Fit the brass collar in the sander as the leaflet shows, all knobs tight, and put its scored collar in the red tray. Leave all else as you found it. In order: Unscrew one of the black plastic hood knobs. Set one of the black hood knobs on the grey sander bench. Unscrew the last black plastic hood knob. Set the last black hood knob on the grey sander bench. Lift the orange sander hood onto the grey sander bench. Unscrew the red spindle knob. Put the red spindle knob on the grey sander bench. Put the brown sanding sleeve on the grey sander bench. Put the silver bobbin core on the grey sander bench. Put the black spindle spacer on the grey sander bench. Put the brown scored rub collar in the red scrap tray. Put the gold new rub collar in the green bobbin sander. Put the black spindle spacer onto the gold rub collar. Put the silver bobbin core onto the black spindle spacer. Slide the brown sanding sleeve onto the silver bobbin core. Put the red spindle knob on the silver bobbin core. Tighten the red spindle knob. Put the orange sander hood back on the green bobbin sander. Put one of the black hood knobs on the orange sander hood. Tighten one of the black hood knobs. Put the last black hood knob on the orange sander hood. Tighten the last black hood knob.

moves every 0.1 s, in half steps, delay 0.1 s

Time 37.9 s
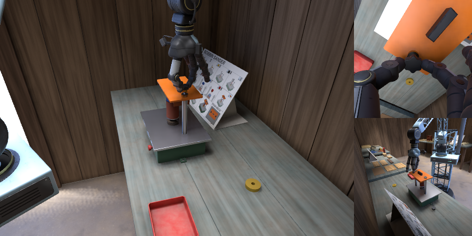C531 R507587456500600500564500577027t500474675i530594676m500524677r470599675e421462404

R517478491
R536488483500506500500e511506506
R551498476500512500500t500516494r500498501
R563510472500518500500
R568520468500522500500
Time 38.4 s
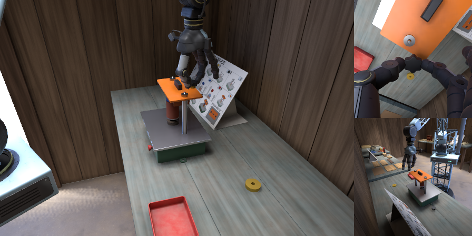C531 R517585452500600500570500571026t500474675i530594676m500524677r470596676e425464405

R566532470500526500500
R562544471500528500500
R555558474500530498500
R549570477500532498500
R542584482502534498500
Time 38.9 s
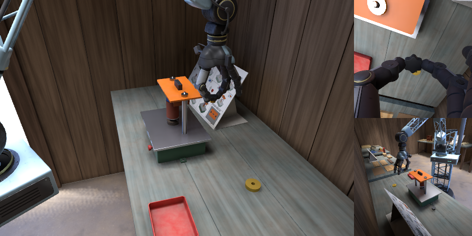C531 R533598444499600500587501549026t500475675i530594676m500524677r470595676e439473412

R538596482502534498500
R530606483500528498500e546554538
R524614486500522498500e548558537
R517618491e549558531
R513618492
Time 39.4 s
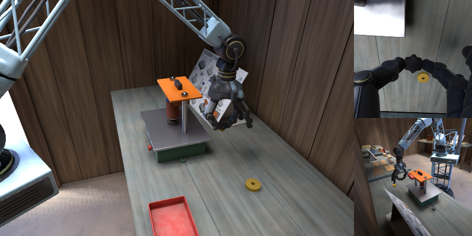C531 R541628440499600499596501528026t500475675i530594676m500524677r470595676e453488421

R507616495
R504610497
R500592500
R500572500
R500546500
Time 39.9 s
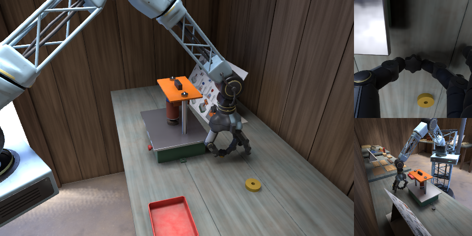C531 R543655440500600499596500528026t500475675i530594676m500524677r470595676e464503426

R498524500t500512496m500481494
R498510502t500504499m500493498
Rt500499500m500501500
hold
Rt500499500
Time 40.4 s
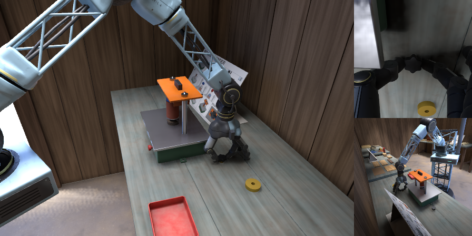C531 R543658440500600500596500528030t500473675i530594676m500526678r470595676e465504426

Rt500499500m500501500
Rt500496500i500502499m500502500r500502499
Rt500492500i500511495m500507500r500511494
Rt500491500i500520489m500509500r500517491
Rm500506500r500517490
Ri500516489r500516489
